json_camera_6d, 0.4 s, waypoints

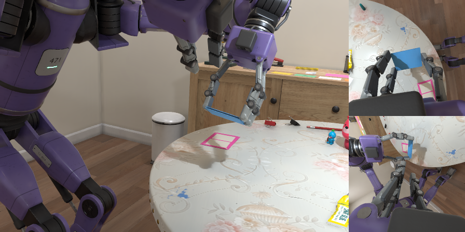R 37 -99 562, 15 41 90, -58 77 -25, 18. L 110 -16 701, -37 92 -8, -86 -31 42, 75. Camera 1061, 3 -96 -27
{"right": {"position": [0.037, -0.099, 0.562], "rotation": [0.797, 0.486, -0.358, -0.584, 0.771, -0.253], "gripper": 0.018}, "left": {"position": [0.110, -0.016, 0.701], "rotation": [-0.361, -0.221, -0.906, -0.855, -0.309, 0.416], "gripper": 0.075}}

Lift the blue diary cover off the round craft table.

{"right": {"position": [0.066, -0.110, 0.609], "rotation": [0.797, 0.485, -0.358, -0.583, 0.773, -0.251], "gripper": 0.018}, "left": {"position": [0.113, -0.066, 0.703], "rotation": [-0.177, -0.451, -0.875, -0.831, -0.408, 0.379], "gripper": 0.067}}
